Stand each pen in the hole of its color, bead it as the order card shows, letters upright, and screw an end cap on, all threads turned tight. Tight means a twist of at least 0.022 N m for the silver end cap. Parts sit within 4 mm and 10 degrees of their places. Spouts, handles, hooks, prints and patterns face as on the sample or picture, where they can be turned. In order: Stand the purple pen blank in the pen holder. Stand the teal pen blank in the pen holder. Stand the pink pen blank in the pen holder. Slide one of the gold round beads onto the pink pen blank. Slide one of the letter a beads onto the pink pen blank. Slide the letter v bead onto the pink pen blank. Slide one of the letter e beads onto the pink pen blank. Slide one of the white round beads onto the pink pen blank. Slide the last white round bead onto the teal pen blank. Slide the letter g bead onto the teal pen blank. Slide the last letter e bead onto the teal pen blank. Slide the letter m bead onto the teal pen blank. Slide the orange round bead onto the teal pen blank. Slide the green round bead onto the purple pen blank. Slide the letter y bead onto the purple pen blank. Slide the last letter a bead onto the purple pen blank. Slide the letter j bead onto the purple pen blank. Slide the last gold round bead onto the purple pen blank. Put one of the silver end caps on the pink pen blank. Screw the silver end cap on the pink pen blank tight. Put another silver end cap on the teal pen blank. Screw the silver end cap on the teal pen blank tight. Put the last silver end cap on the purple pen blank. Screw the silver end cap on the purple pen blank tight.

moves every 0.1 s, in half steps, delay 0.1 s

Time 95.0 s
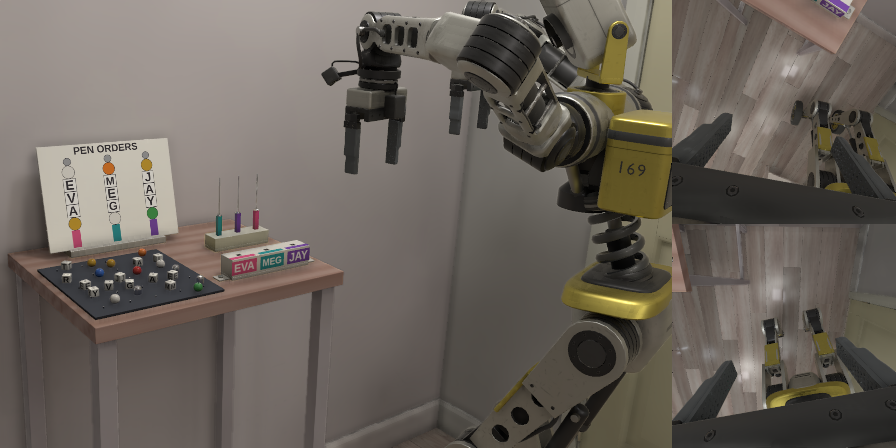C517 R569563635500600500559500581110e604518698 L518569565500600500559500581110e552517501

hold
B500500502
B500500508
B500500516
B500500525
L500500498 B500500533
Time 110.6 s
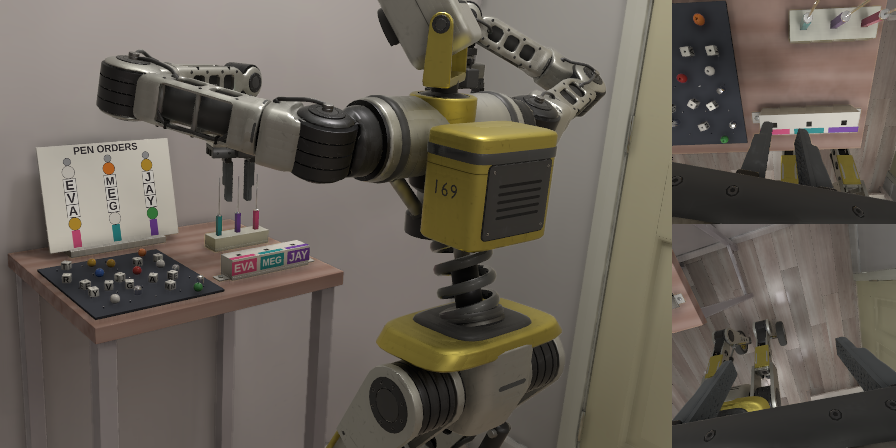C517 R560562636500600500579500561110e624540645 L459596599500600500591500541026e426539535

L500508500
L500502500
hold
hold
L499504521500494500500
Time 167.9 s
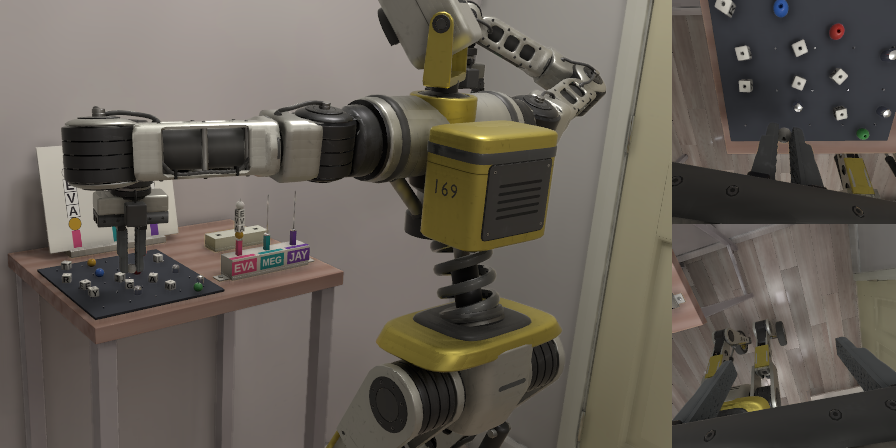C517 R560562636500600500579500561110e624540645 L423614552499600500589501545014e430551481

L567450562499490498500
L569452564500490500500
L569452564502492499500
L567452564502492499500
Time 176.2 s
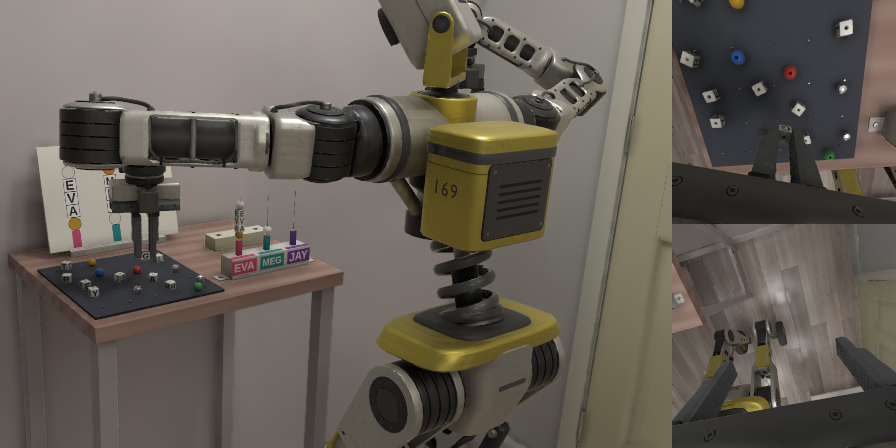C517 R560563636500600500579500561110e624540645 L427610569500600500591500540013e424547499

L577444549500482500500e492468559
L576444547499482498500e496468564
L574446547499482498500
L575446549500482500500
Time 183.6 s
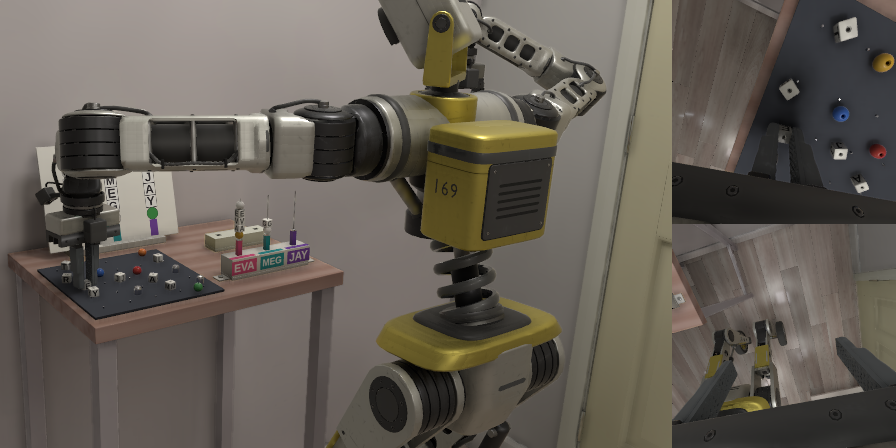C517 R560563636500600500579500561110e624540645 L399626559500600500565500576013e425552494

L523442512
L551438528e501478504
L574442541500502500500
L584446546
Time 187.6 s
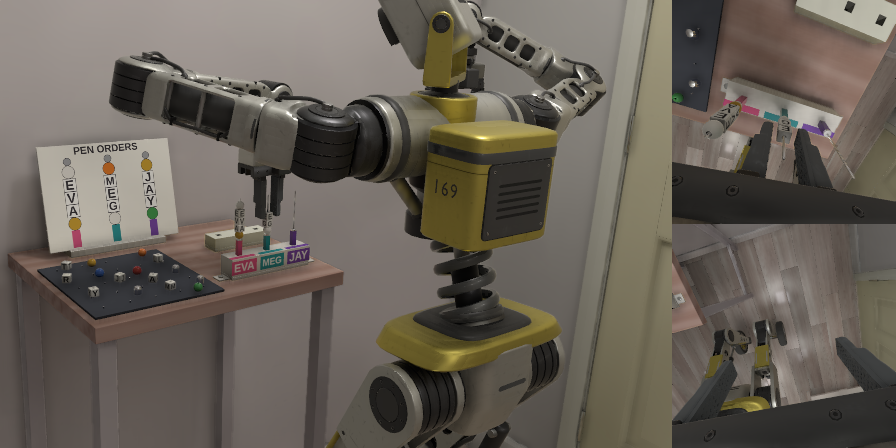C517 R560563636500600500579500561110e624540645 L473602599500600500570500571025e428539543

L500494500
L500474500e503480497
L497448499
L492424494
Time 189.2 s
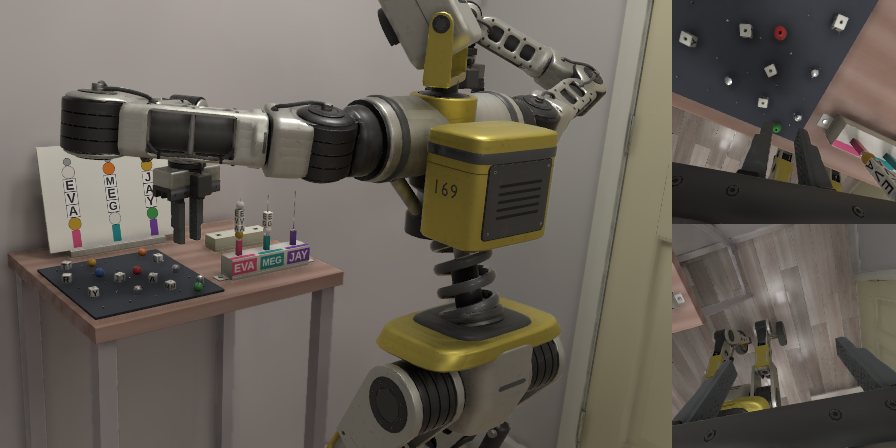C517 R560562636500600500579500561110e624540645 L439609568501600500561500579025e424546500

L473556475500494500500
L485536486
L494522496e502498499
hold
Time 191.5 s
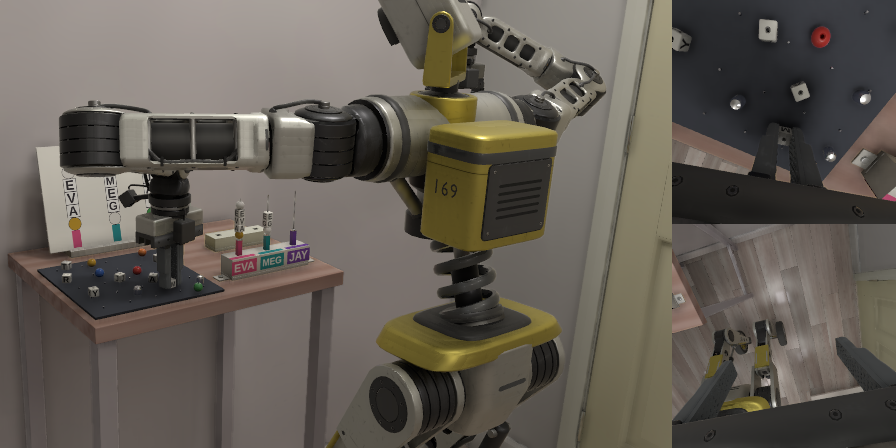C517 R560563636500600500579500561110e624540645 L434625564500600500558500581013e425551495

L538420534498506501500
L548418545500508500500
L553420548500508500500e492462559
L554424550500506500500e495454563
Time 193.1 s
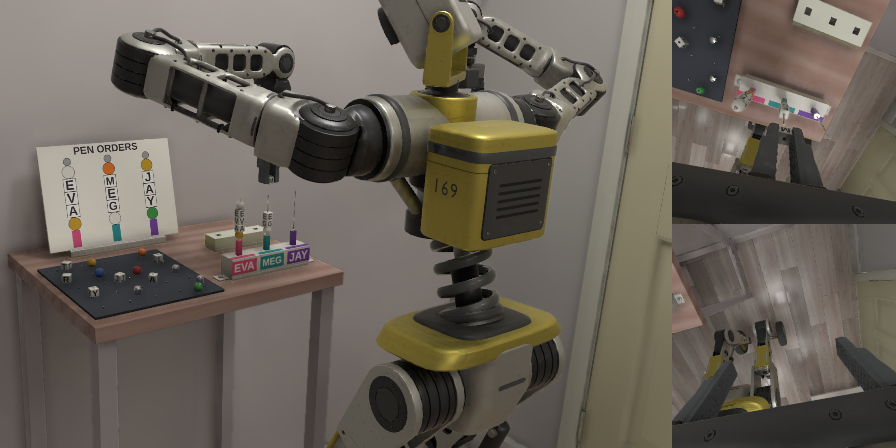C517 R560562636500600500579500561110e624540645 L473586599500600500570500571013e430530541

hold
L499516498
L499530498
L500530500
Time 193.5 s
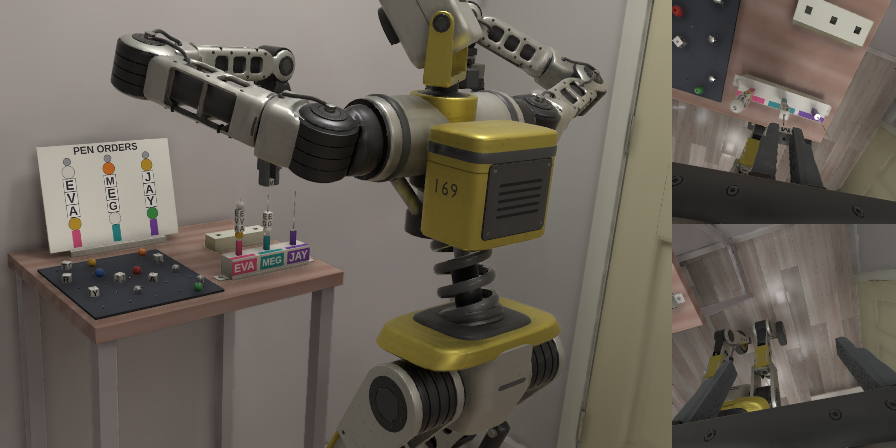C517 R560563636500600500579500561110e624540645 L473588599500600500570500571013e429531541

L500524500
L500530500
L500540500
L500536500
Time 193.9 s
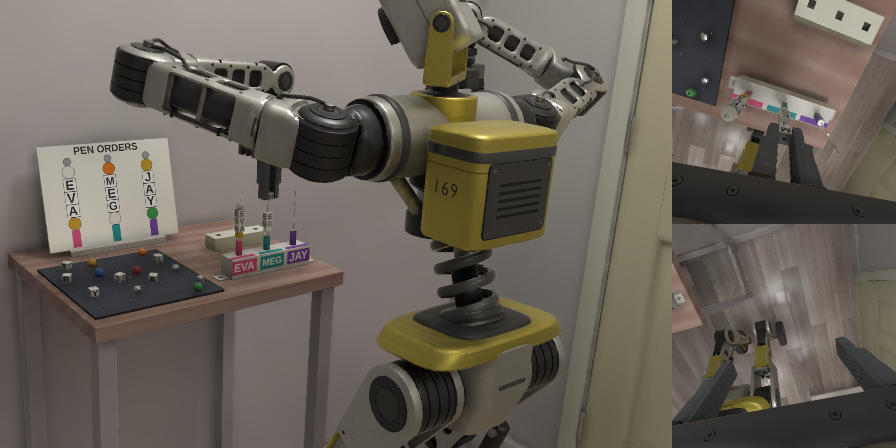C517 R560562636500600500579500561110e624540645 L473595599500600500570500571013e429534542

L500526500
L500514500
hold
hold
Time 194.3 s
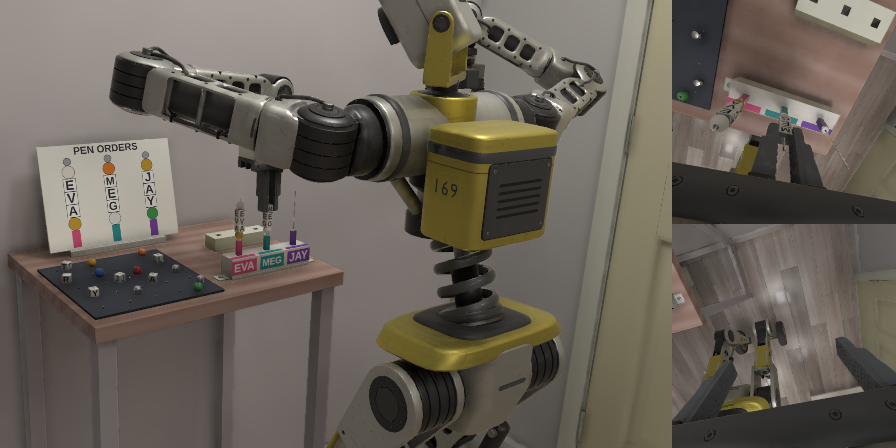C517 R560562636500600500579500561110e624540645 L473600599500600500570500571013e428537542

hold
L500500500500500500512
hold
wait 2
L500486500
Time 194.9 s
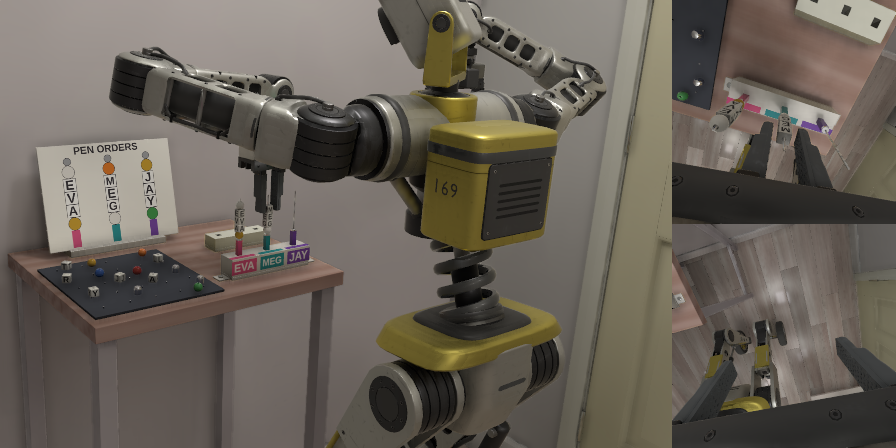C517 R560563636500600500579500561110e624540645 L473600599500600500570500571025e428537542

L500462500
L484446501500498500500
L456444506500492500500
L428464506497488499500e494484468
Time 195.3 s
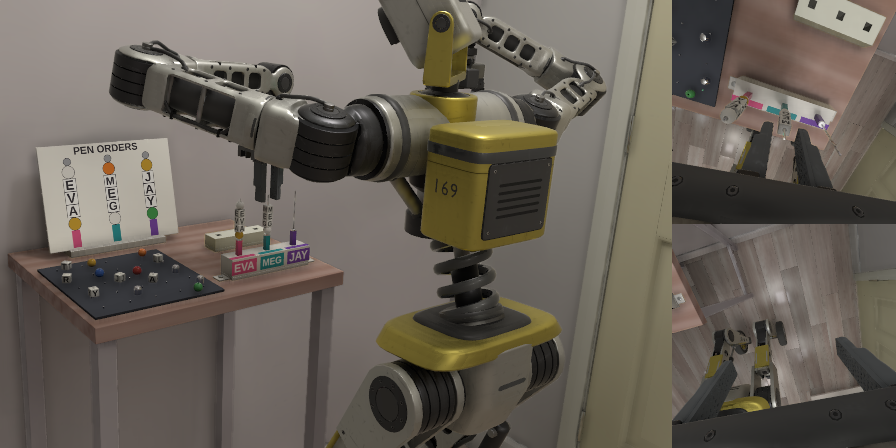C517 R560563636500600500579500561110e624540645 L471593599500600500570500571025e428534541

L410494508499484498500
L403522511500482500500
L404538510501482502500
L408548509501482502500
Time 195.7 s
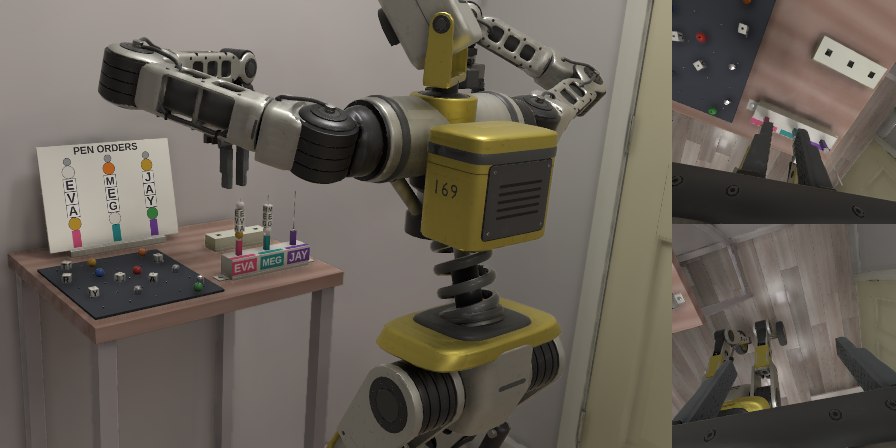C517 R560562636500600500579500561110e624540645 L454590601501600500562500579025e426535534

L413556509500482500500
L415560509500482500500
L416560508501482502500
L416560508501484502500
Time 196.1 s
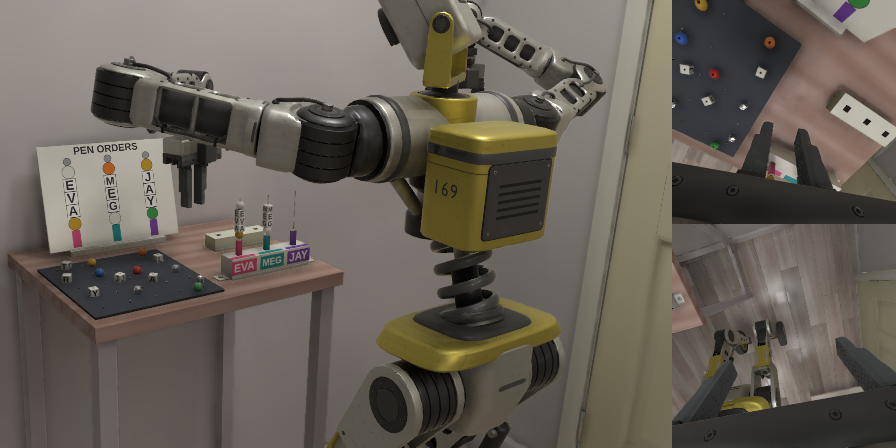C517 R560562636500600500579500561110e624540645 L435602603501600500550500586025e424541532

L417560510500484500500
L427558507500484500500e502522514
L443552506501486502500
L464538505501490502500
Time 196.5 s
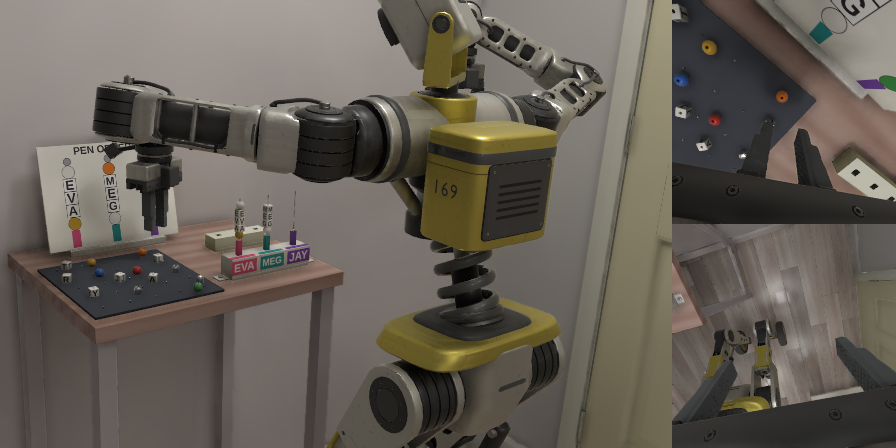C517 R560563636500600500579500561110e624540645 L417615604501600499539500592025e424547534

L482526502501494502500
L494512500
L500504500
hold
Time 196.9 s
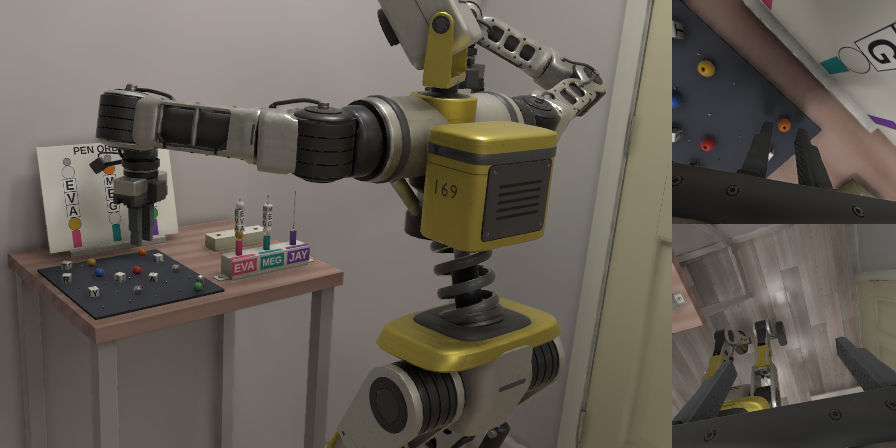C517 R560562636500600500579500561110e624540645 L412621605500600500535500594025e425550536

hold
L500512500
L500524500
L500530500
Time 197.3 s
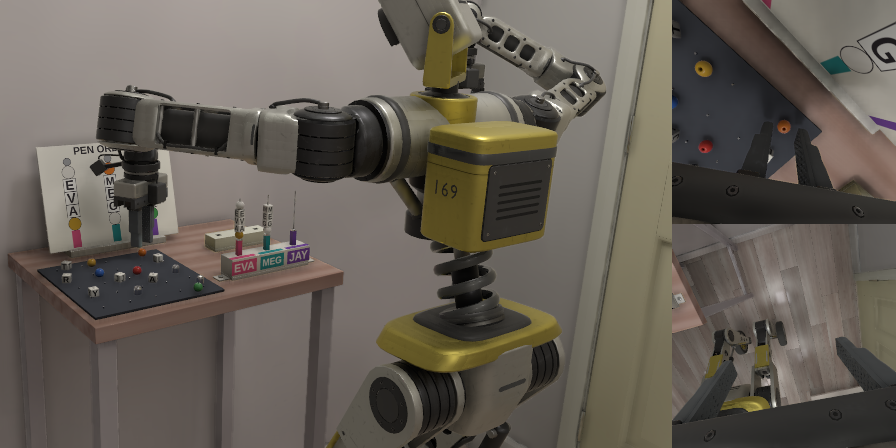C517 R560562636500600500579500561110e624540645 L412622605500600500535500594025e425551536

L500526500
L500516500
hold
hold
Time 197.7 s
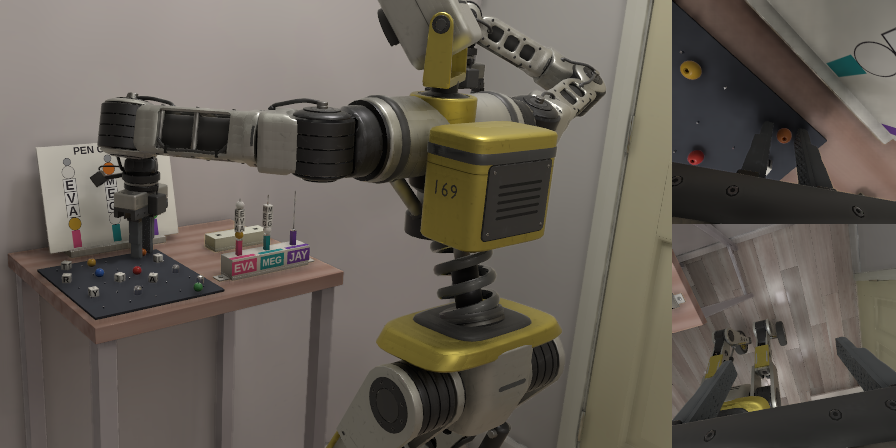C517 R560562636500600500579500561110e624540645 L412627605500600500535500594025e425553536

L500500500500500500475
hold
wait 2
L502494499
L504472501
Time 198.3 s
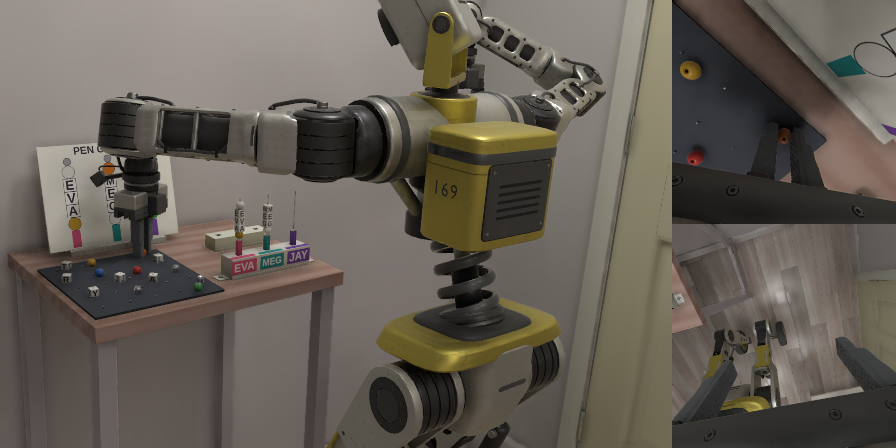C517 R560563636500600500579500561110e624540645 L412627605500600500535500594014e425553537

L513446500
L541430495500510500500e496464480
L569428492499520498500e496460482
L585432491499524498500e499460484
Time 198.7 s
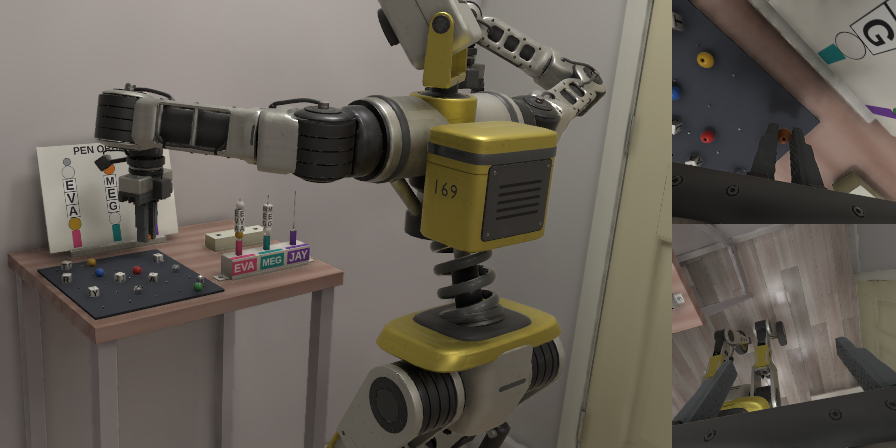C517 R560562636500600500579500561110e624540645 L416617605500600500537500593014e424549534

L592436491499524498500
L593436489500524500500
L592436491500524500500
L594438491499524498500
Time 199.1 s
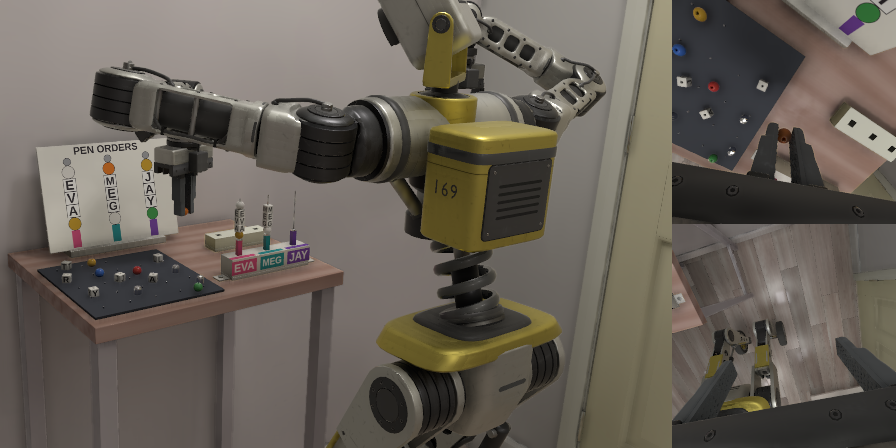C517 R560563636500600500579500561110e624540645 L435603603500600500553500585014e424541531

L596440492497524499500
L598448491497524499500
L600456491500524500500
L589472490500520500500e516474529
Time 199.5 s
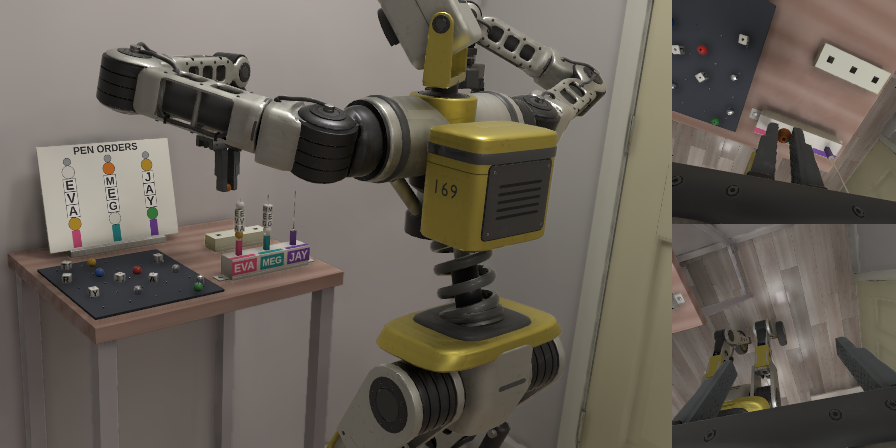C517 R560562636500600500579500561110e624540645 L456590601500600500568500574014e426535535

L573486491499516498500e515478527
L547496495499510498500
L525498498499506498500
L511500501
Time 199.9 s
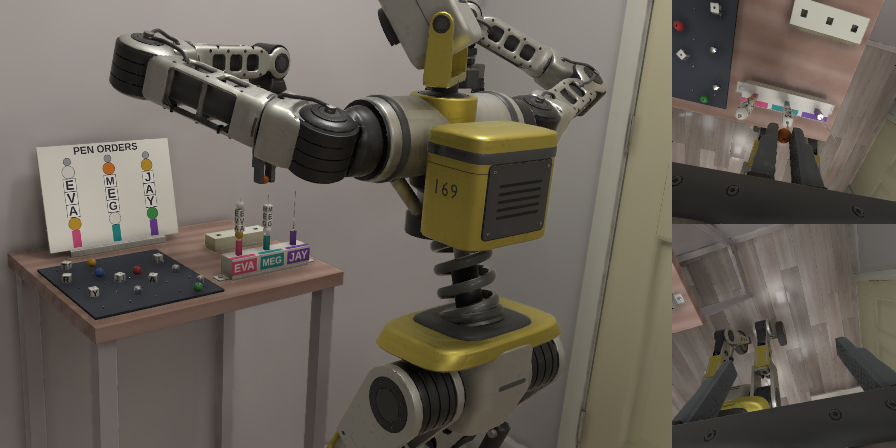C517 R560562636500600500579500561110e624540645 L471586599500600500576500565014e429531540

hold
hold
hold
L499516498503500501500
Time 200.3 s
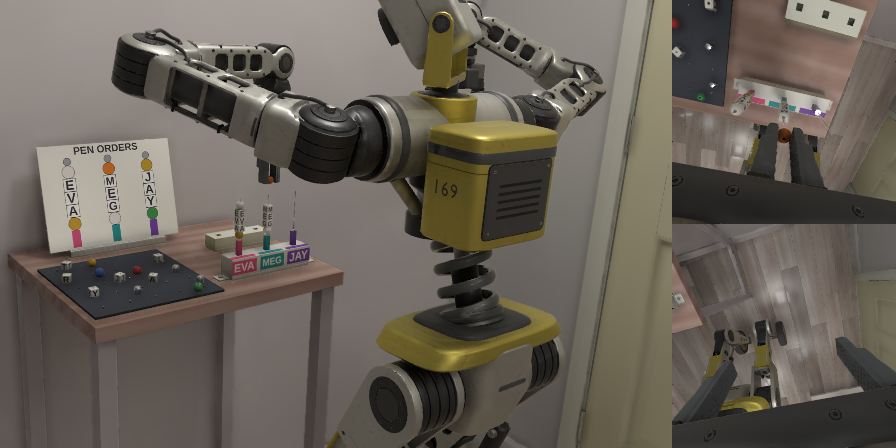C517 R560563636500600500579500561110e624540645 L473586599500600499577500564014e430531541

L499530498
L500530500
L500522500
L500522500
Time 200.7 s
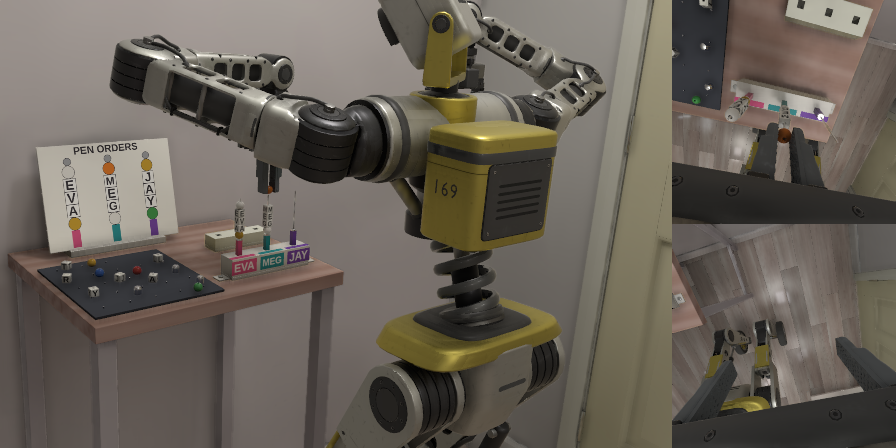C517 R560563636500600500579500561110e624540645 L473591599500600500577500564014e429533541

L500522500
L500520500
L500514500
L500508500
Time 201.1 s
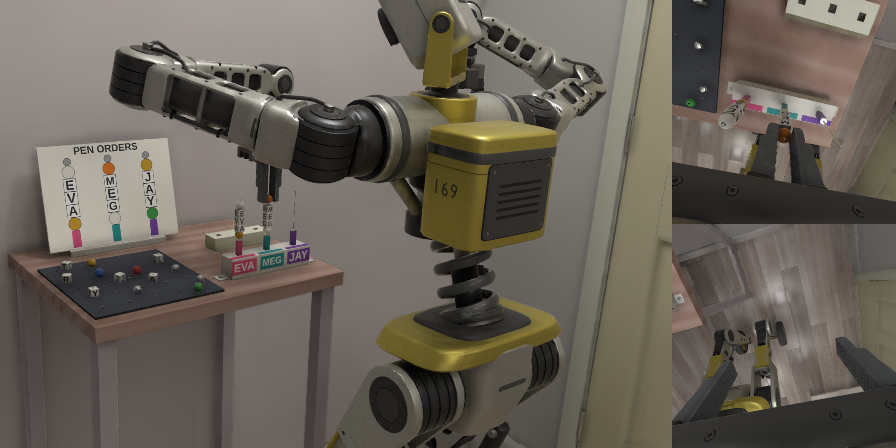C517 R560563636500600500579500561110e624540645 L473595599500600500577500564014e429535542

hold
hold
hold
L500500500500500500511
hold
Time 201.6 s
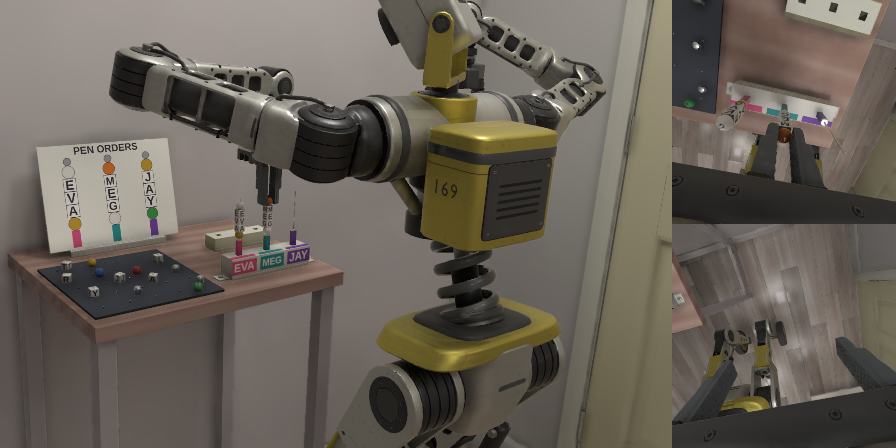C517 R560563636500600500579500561110e624540645 L473596599500600500577500564014e428536542

hold
hold
L501486502
L500462500
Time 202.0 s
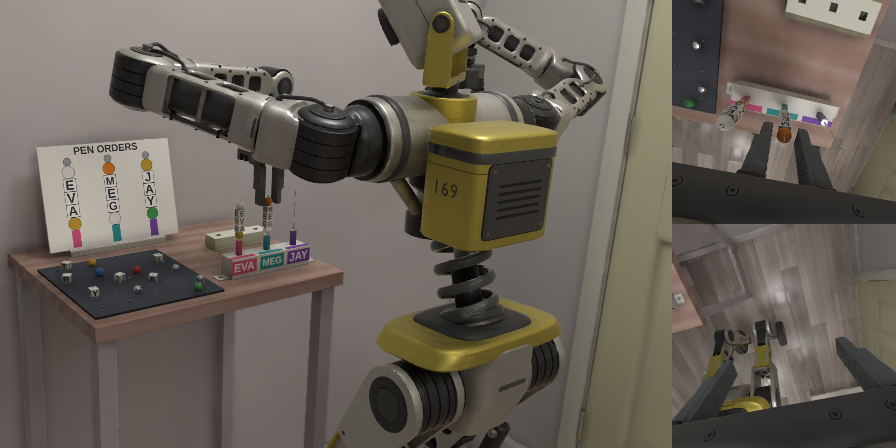C517 R560563636500600500579500561110e624540645 L473595599500600500577500564025e429535542

L489448487
L470450459
L452472438
L444502424e477510404
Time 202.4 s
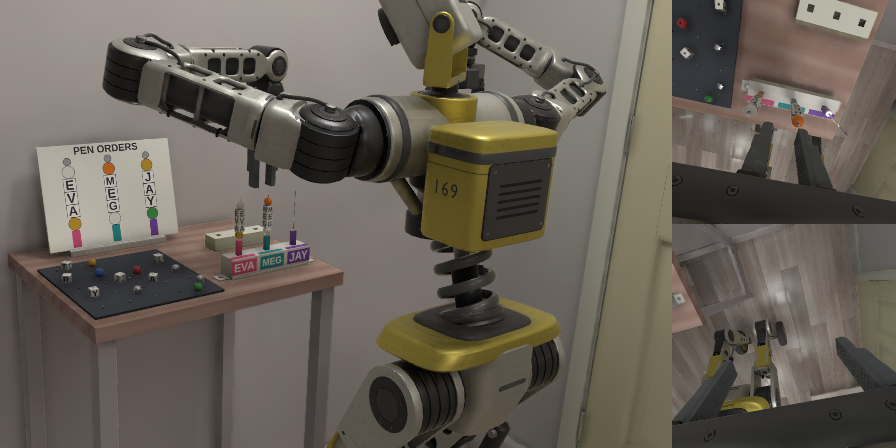C517 R560563636500600500579500561110e624540645 L469586593500600501577500564025e427532536

L444530424e480522401
L447550429
L454566435
L459578444
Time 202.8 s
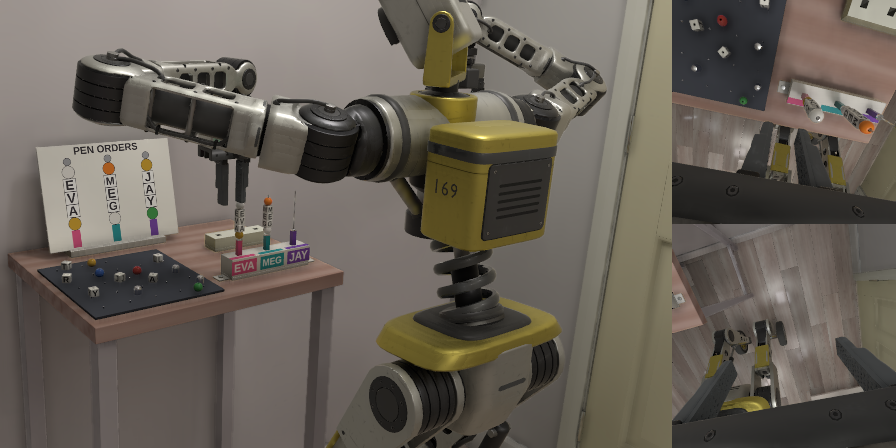C517 R560562636500600500579500561110e624540645 L457593578500600501577499564025e423537516

L463584451
L466588452
L470580459
L477566469
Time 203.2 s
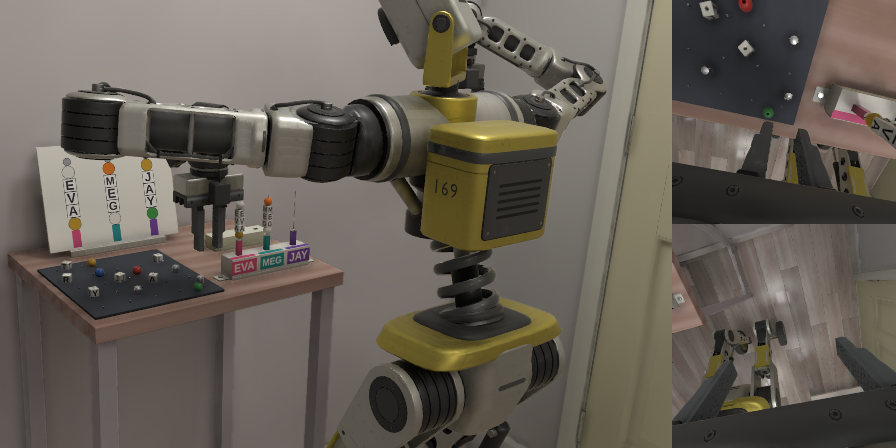C517 R560563636500600500579500561110e624540645 L449612567500600500577500564025e423546501

L486546482
L493528492
L499514498
hold
